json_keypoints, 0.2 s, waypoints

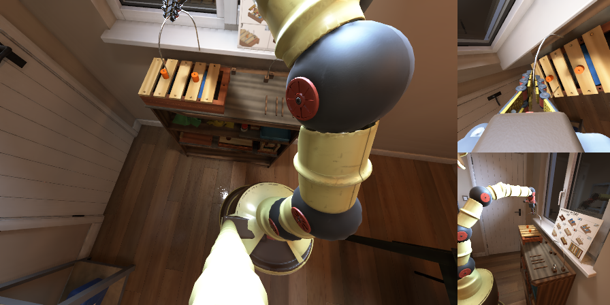R 613 459 322, 31 53 -79, -37 -69 -61, 4. Base. Camera 31 201 627, 36 4 -93, 12 -99 0
{"arm": {"points": [576.4, 394.9, 416.4, 617.4, 467.0, 328.9, 608.6, 450.6, 314.5]}, "base": [0.0, 0.0, 0.000]}

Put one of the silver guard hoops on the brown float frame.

{"arm": {"points": [576.5, 438.1, 415.2, 603.1, 514.6, 326.1, 598.0, 499.6, 313.9]}, "base": [0.0, 0.1, 0.000]}
